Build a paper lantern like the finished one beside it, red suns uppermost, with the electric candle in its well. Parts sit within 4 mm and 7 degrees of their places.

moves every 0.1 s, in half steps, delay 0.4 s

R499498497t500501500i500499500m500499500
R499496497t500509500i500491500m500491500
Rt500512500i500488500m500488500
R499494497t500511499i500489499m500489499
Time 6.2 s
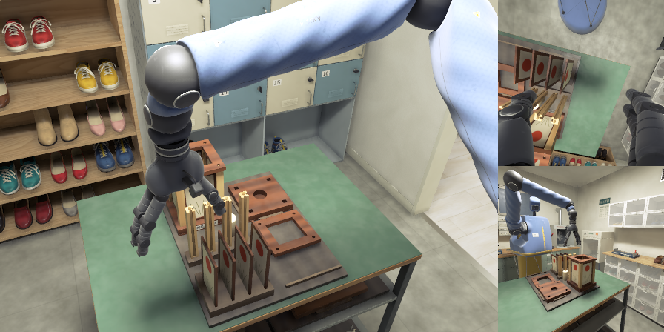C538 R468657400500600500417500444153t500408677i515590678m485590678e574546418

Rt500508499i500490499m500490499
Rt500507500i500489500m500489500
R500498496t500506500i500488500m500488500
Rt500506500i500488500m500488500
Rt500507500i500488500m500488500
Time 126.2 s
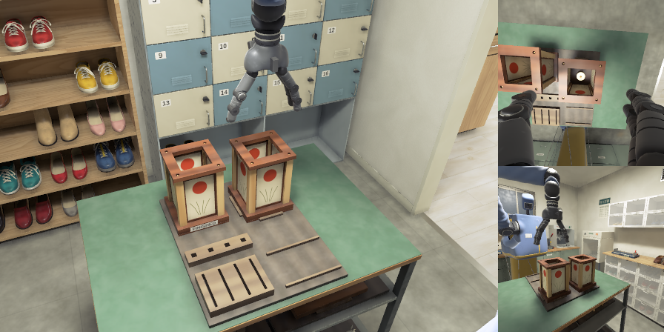C538 R512639488500600500592500540153t500408677i515590678m485590678e615538443

hold
hold
hold
hold
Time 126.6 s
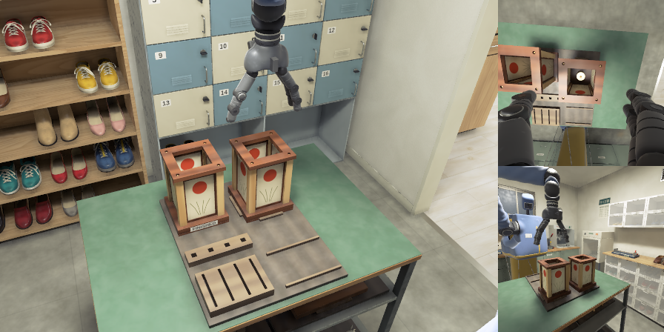C538 R512639488500600500592500540153t500408677i515590678m485590678e615538443

done
